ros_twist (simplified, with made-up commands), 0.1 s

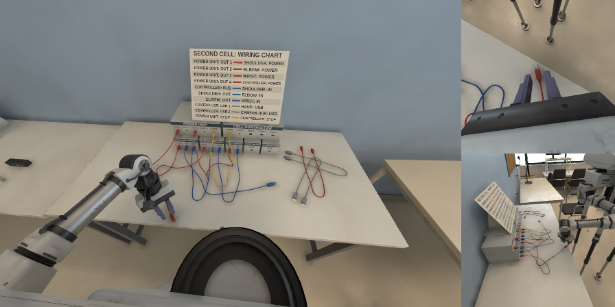R 437 259 57, -27 -23 -94, -67 74 0, 26. Base. Head 5 49. Camera 248 7 631, 66 6 -75, 9 -100 0

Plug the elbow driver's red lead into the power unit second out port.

twist: {linear: {x: 0.000, y: -0.003, z: -0.089}, angular: {x: 0.01, y: 0.00, z: -0.04}}
gripper: {position: 0.026}
cmd_vel: {linear: {x: 0.000, y: 0.000}, angular: {z: 0.00}}
head: {pan: 0.00, tilt: 0.00}
